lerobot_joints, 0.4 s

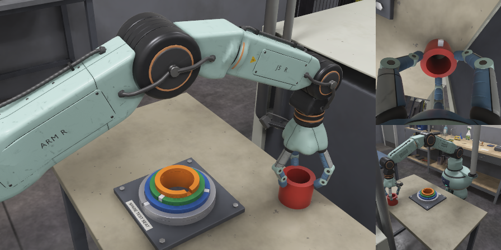R joints -13 53 55 -2 64 1, 637 147 920, 1 1 -100, 98 21 1, 68, tips 0 -41 145, 36 21 146, -36 21 146. Torso joints 285. Camera 202 -489 1539, 23 80 -55, 96 -27 0
{"j1.pos": -12.6, "j2.pos": 53.0, "j3.pos": 55.3, "j4.pos": -1.6, "j5.pos": 63.8, "j6.pos": 1.2, "grip.pos": 48, "thumb_x.pos": 0.0, "thumb_y.pos": -41.3, "thumb_z.pos": 145.5, "index_x.pos": 36.4, "index_y.pos": 21.0, "index_z.pos": 145.9, "middle_x.pos": -36.2, "middle_y.pos": 21.4, "middle_z.pos": 145.9, "t1.pos": 285.2}

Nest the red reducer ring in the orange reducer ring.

{"j1.pos": -13.4, "j2.pos": 47.3, "j3.pos": 59.6, "j4.pos": -1.7, "j5.pos": 65.3, "j6.pos": -11.3, "grip.pos": 37, "thumb_x.pos": 0.0, "thumb_y.pos": -9.5, "thumb_z.pos": 133.6, "index_x.pos": -3.4, "index_y.pos": -2.5, "index_z.pos": 125.3, "middle_x.pos": 4.1, "middle_y.pos": -2.1, "middle_z.pos": 125.2, "t1.pos": 285.3}
